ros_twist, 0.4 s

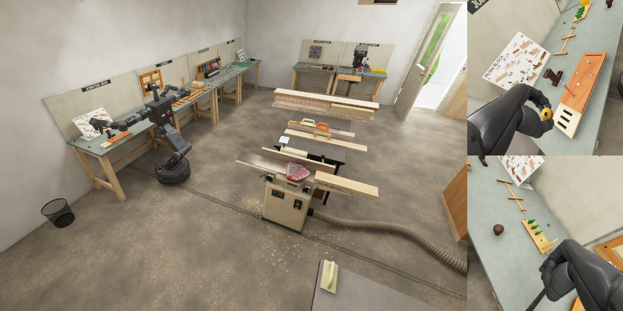R 336 -430 1068, 0 0 -100, 88 47 0, 0, tips 21 44 80, 17 48 125, 6 44 75, -10 40 67, -22 38 60. L 342 607 1052, 0 0 -100, -80 60 0, 19, tips 16 -30 124, 24 -63 125, 6 -65 126, -10 -43 56, -22 -42 51. Base. Camera -1996 1817 2289, 37 -71 -59, -89 -45 -1

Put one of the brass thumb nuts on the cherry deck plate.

right_twist: {linear: {x: 0.000, y: 0.000, z: 0.000}, angular: {x: 0.00, y: 0.00, z: 0.00}}
right_gripper: {position: 0.000}
right_thumb: {thumb_x: 0.000, thumb_y: 0.000, thumb_z: 0.000}
right_index: {index_x: 0.000, index_y: 0.000, index_z: 0.000}
right_middle: {middle_x: 0.000, middle_y: 0.000, middle_z: 0.000}
right_ring: {ring_x: 0.000, ring_y: 0.000, ring_z: 0.000}
right_little: {little_x: 0.000, little_y: 0.000, little_z: 0.000}
left_twist: {linear: {x: 0.045, y: -0.159, z: 0.032}, angular: {x: 0.01, y: 0.00, z: -0.64}}
left_gripper: {position: 0.004}
left_thumb: {thumb_x: 0.000, thumb_y: 0.000, thumb_z: 0.000}
left_index: {index_x: 0.000, index_y: 0.000, index_z: 0.000}
left_middle: {middle_x: 0.000, middle_y: 0.000, middle_z: 0.000}
left_ring: {ring_x: 0.000, ring_y: 0.000, ring_z: 0.000}
left_little: {little_x: 0.000, little_y: 0.000, little_z: 0.000}
cmd_vel: {linear: {x: 0.000, y: 0.000}, angular: {z: 0.000}}
